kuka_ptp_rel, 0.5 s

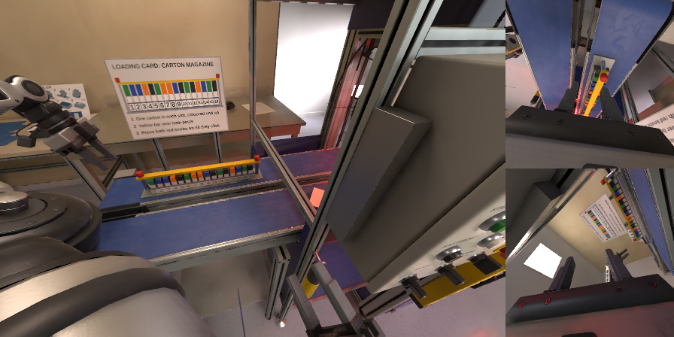R joints 17 45 -83 132 -104 -28 57, 252 43 1054, 47 84 26, -24 40 -88, 57. L joints 62 121 -77 79 128 -80 -86, 188 643 1080, 28 -24 -93, 65 76 0, 40. Torso joints 487. Base. Head 36 38. Camera 110 51 1373, 64 46 -61, 59 -81 0

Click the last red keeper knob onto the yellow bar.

R: PTP_REL {A1 -0.02, A2 -0.02, A3 0.01, A4 0.01, A5 0.02, A6 0.01, A7 -0.05}
L: PTP_REL {A1 0.70, A2 4.96, A3 1.18, A4 1.71, A5 0.63, A6 -3.46, A7 -1.34}
